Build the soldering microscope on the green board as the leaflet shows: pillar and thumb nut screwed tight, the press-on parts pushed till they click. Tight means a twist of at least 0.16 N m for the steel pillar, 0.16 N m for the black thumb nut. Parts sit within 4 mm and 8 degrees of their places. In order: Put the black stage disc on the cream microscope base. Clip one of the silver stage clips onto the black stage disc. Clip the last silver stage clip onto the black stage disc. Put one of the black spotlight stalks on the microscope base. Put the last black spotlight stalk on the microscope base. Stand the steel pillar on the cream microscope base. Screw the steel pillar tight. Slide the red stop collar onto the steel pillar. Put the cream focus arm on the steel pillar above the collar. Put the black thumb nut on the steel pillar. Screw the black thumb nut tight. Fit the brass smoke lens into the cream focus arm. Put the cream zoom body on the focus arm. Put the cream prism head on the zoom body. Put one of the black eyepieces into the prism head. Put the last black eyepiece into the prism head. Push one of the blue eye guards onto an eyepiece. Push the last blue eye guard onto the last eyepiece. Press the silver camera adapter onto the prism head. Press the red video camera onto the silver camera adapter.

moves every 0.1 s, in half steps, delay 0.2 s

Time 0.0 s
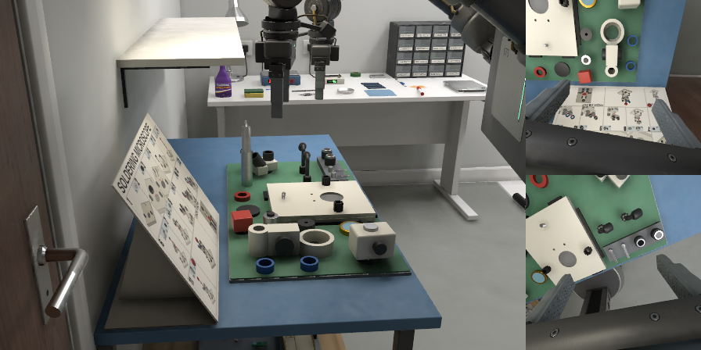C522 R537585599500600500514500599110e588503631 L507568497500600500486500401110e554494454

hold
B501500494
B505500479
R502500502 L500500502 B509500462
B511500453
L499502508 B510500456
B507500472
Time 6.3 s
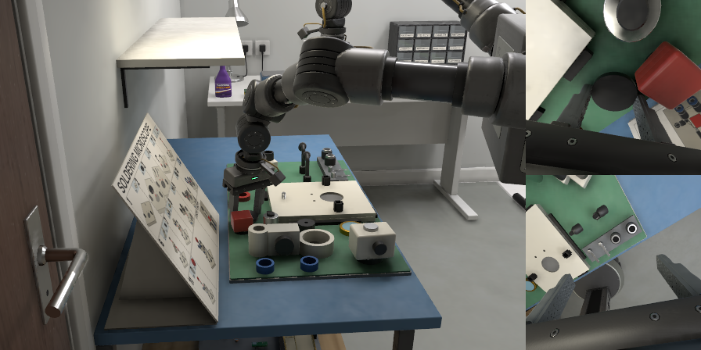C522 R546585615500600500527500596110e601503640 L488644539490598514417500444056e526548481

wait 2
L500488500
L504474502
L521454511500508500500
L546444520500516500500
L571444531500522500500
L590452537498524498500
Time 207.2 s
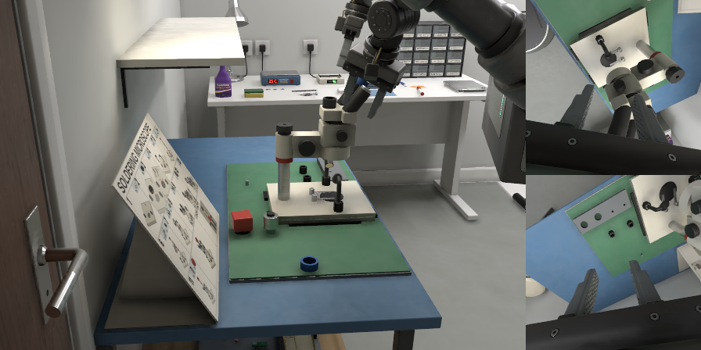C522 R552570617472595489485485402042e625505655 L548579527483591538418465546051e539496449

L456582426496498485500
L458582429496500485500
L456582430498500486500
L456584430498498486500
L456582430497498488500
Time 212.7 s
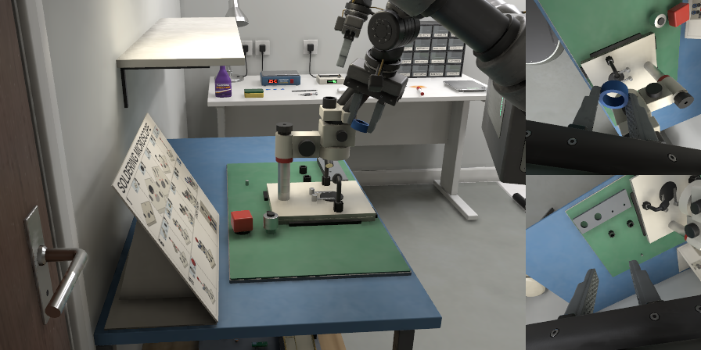C522 R552570617472595489485485402042e625505654 L551582523481594529416469545034e539496451

L542438590497500522500
L526458588499500522500
L511482580500500520500
L493504556500500516500
L485518528501500510500
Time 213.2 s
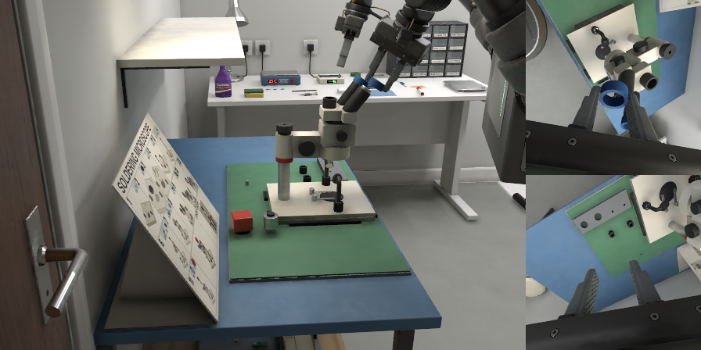C522 R552570617472595489485485402042e625505655 L561566543464589527423455545034e559479475

L485516506e502506514
L494508499
hold
hold
hold
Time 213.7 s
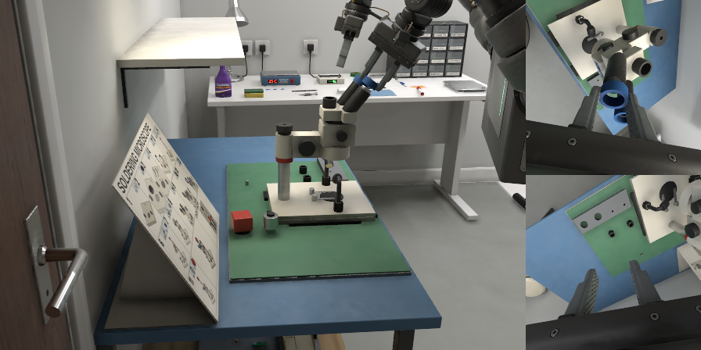C522 R551570617472595489485485402042e625505655 L559568551457586527427449545034e564480484

L498502500
L496504500
L494506499
L494508499
L494510499
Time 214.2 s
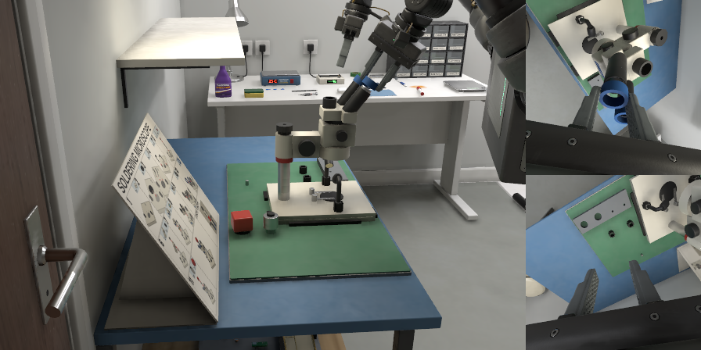C522 R552570617472595489485485402042e625505655 L559568551457586527427449545034e563480484

L494510499
hold
hold
L498502500
L494508499
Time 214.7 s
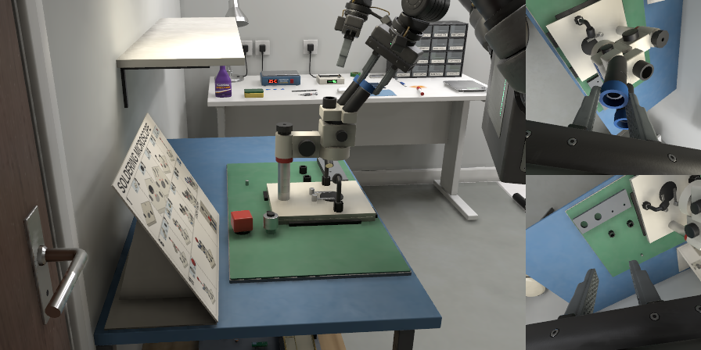C522 R552570617472595489485485402042e625505655 L558570551457586527427449545034e562481485

L492512499
L490514499
L488516501
L488516501498500500500
hold
hold
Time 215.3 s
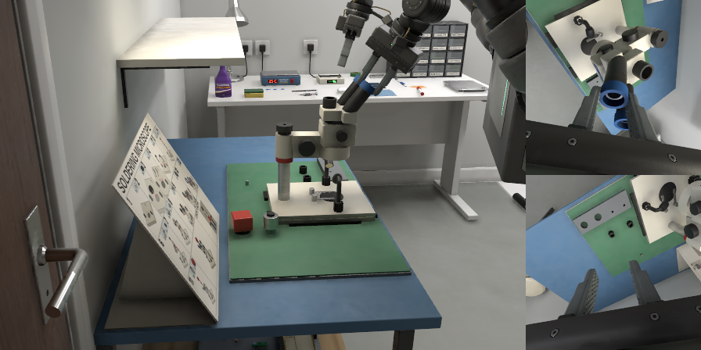C522 R552570616472595489485485402042e625505655 L558571551457586528427449545034e561482485

L494508499
L498500500
L502496500
L506492501
hold
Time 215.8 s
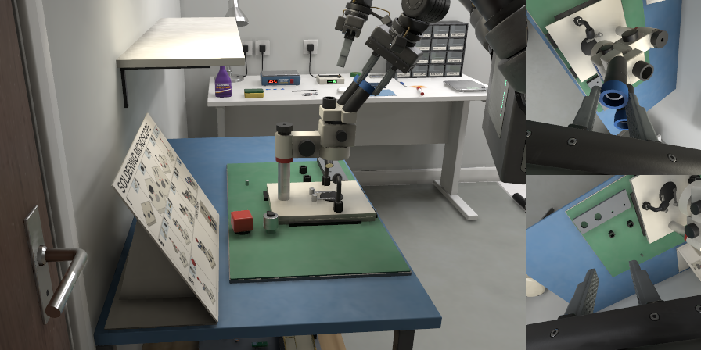C522 R552570617472595489485485402042e625506655 L558570551457586527427449545034e562482485

hold
hold
hold
L496504500
L496506500
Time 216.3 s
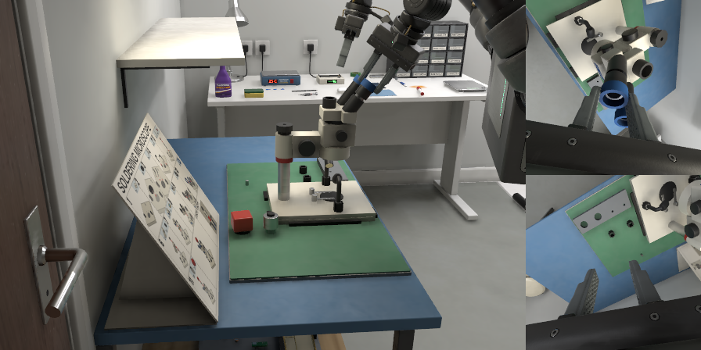C522 R552570617472595489485485402042e625505655 L559570551457586527427449545034e563481485

L496506498
L498502498500500500512
hold
L500500500
hold
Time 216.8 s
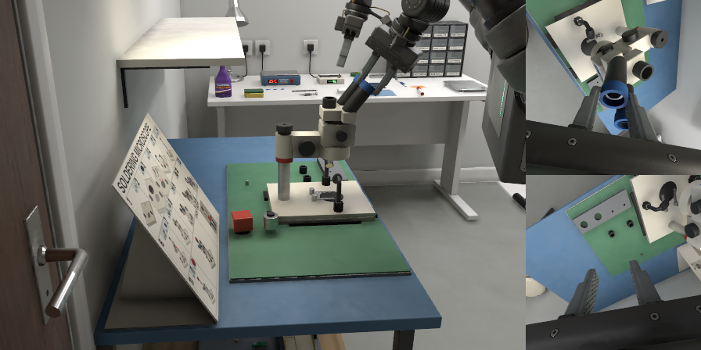C522 R552570617472595489485485402042e625505655 L558570551457586527427449545034e562482485

L502496498
L511478493
L516460482
L501460454498498496500
L476478429495498489500e473490418
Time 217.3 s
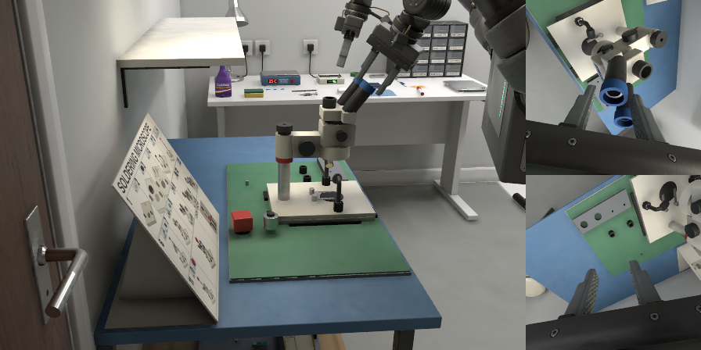C522 R551570617472595489485485402042e625505655 L559568550457586527427449545046e562481484

L447514423492498485500
L427544433492498483500
L420568446492496485500
L420576458492496485503
L425582467492496485500
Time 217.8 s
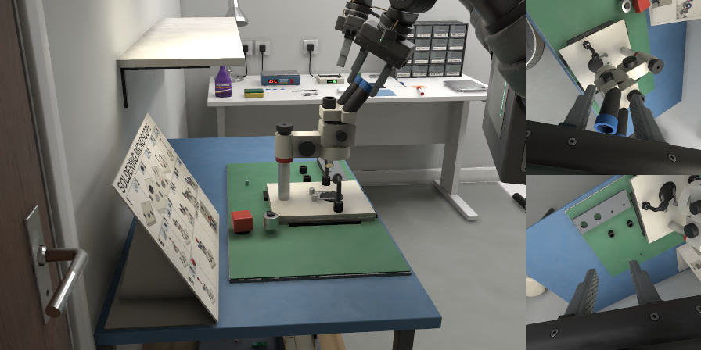C522 R552570616472595489485485402042e625505655 L550569535465591522422459546046e555481468

L427582471492498485500
L427586473491498487500e447568486
L426588477491498487500e455566491
L428590481491496487500
L429590484492496485500
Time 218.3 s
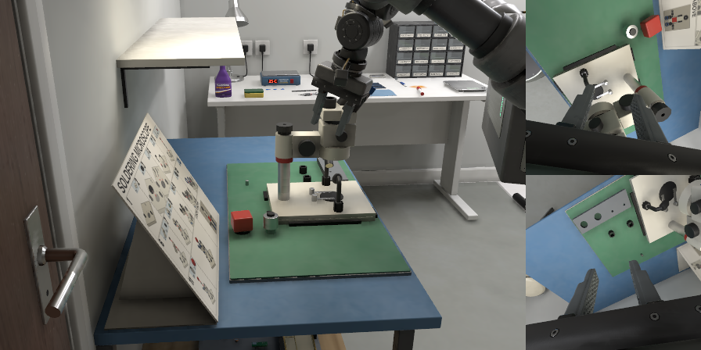C522 R552570616472595489485485402042e625505655 L531589527476596515416472547049e538498461

L431590484491496487500
L432590482491496487500
L433590484491496487500
L437588487493498487500e479566522
L447582490493498487500e485560528
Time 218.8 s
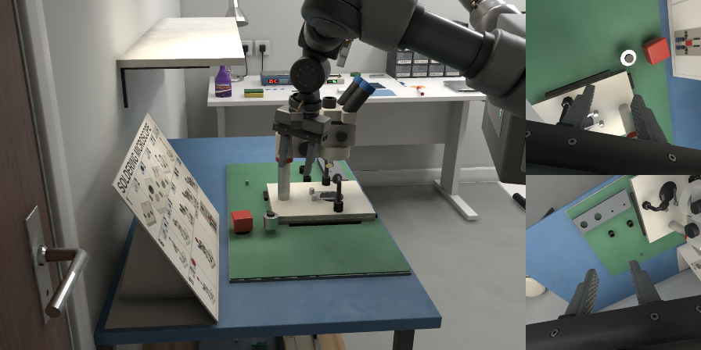C522 R552570616472595489485485402042e625505655 L514612523488599507412486546049e528516462

L457572491491498487500e490552531
L474556495493498489500
L486540496495498493500
L496522498
hold
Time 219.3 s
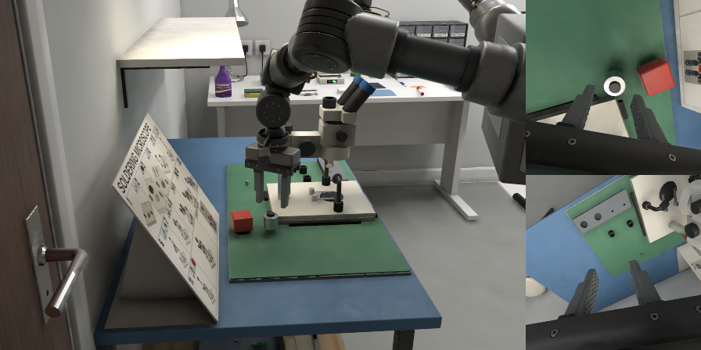C522 R551570617472595489485485402042e625505655 L503629521499600500411499545049e525530469

hold
hold
hold
L498522500
L498544500
L500554500500498498500
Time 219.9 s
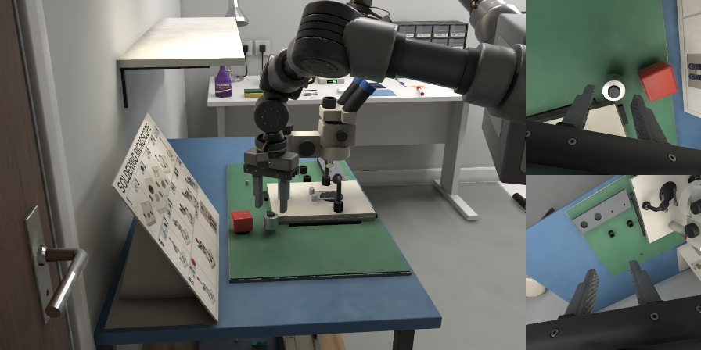C522 R552570617472595489485485402042e625505655 L503631520500600500410500544049e525533470

L500544500
L500526500
L500512500
hold
hold
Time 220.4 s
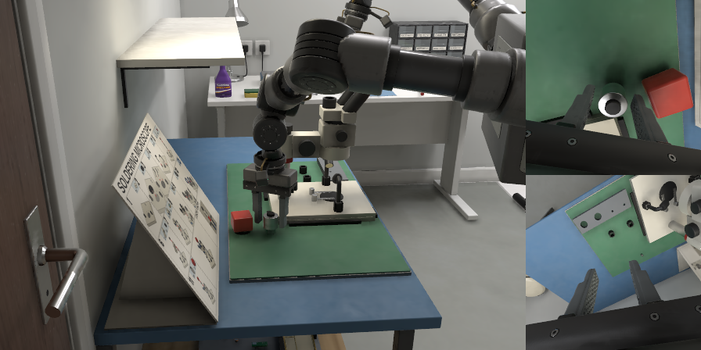C522 R551570617472595489485485402042e625506655 L503641520501600500410501544049e524540471

hold
L500500500500500500473
hold
hold
hold
hold
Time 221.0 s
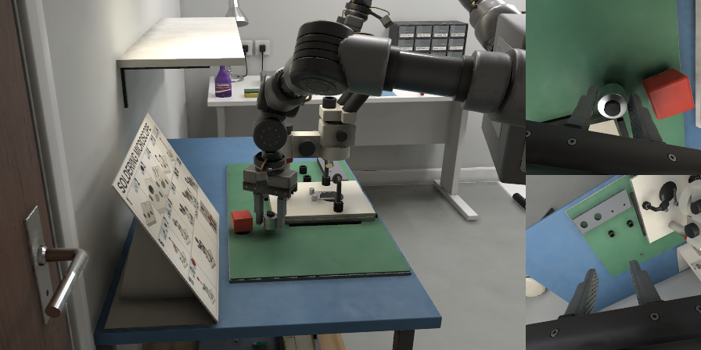C522 R552570617472595489485485402042e625506655 L503641520501600500410501544034e524540471

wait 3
L500488500
L502472500
L505440505
L511412509e511436493
L520392518e518420502
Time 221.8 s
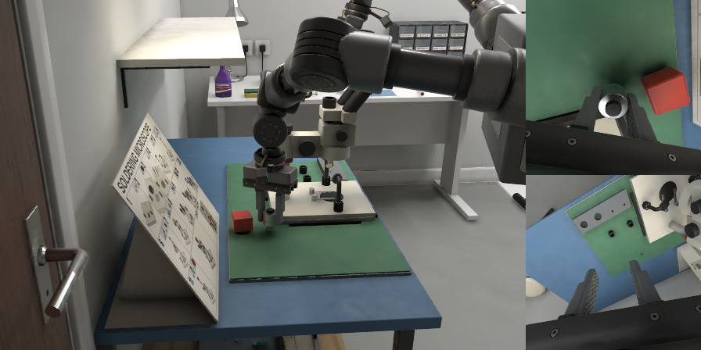C522 R551570617472595489485485402042e625506655 L503638520500600500410501544032e524539471

L527386527
L534388534500500502500
L538388539
L541390541
L543392543
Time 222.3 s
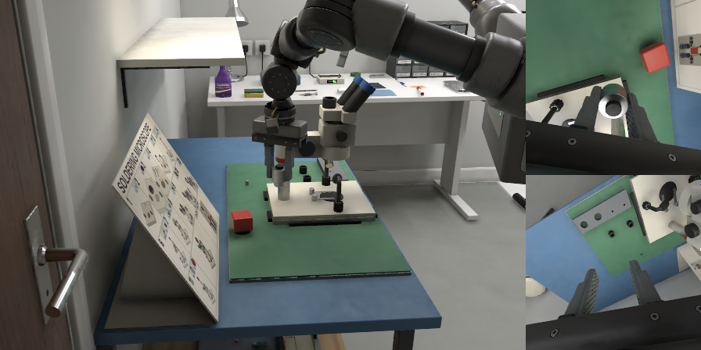C522 R552570617472595489485485402042e625505655 L509612526499600500410499544032e528522471

L547394546e546430536
L549396548e558422541
L552400552e565422544
L554402555
L557410559500500500500
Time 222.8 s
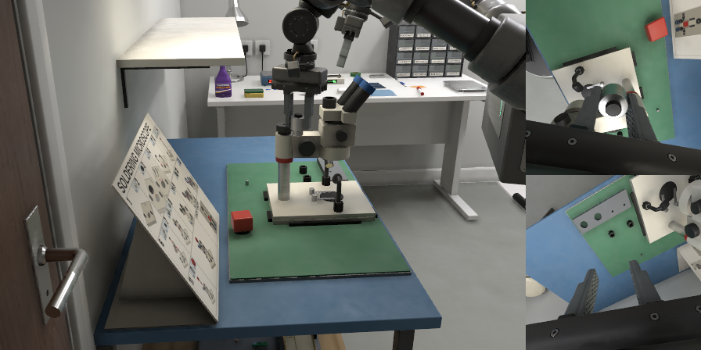C522 R552570617472595489485485402042e625505655 L520586537499600500410499544032e538505478

L559422561e570450555
L561450562e566462556
L558476557e550480552
L541506541500502500500e518506534
L520522522
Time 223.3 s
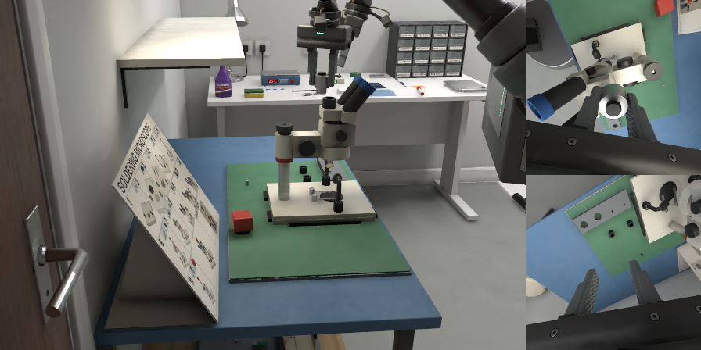C522 R552570617472595489485485402042e625505655 L534568552499600499410499544032e554491490

L505522507500500500500
L500510500
hold
hold
hold
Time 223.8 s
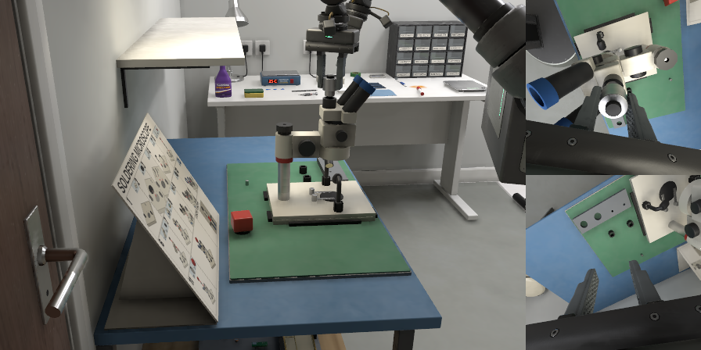C522 R551570616472595489485485402042e625505655 L538572556499600499410499544032e556493495

L498502500502500502500
L498504498
L500508498
L502510498
L502514500
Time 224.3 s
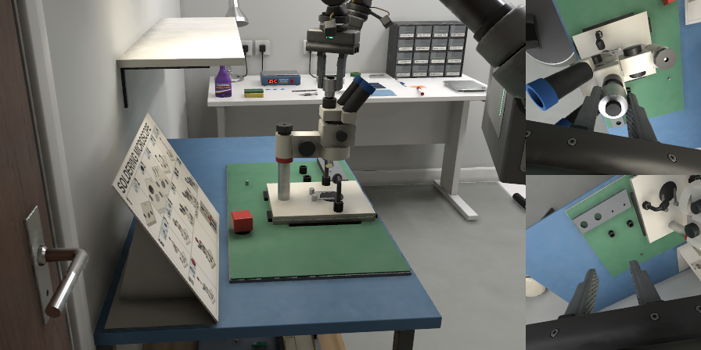C522 R552570617472595489485485402042e625505655 L538572556498600500410498544032e556493494

L500516500
L500518500
L500518500
hold
hold
